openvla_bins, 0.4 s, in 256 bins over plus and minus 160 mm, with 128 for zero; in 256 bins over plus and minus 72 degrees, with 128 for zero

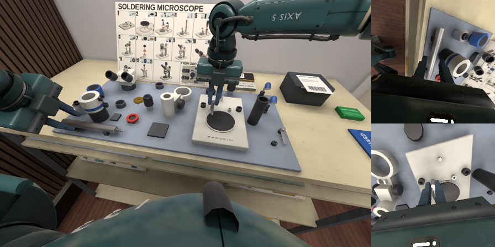R 88 -73 445, 0 70 72, 98 13 -13, 11. L -301 -8 372, 7 33 94, 17 -93 32, 30. Base. Head 10 46. Camera 1184, 0 -70 -72

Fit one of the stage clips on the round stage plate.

127 129 127 128 128 128 0 128 128 128 128 128 128 69 128 128 128 128 128
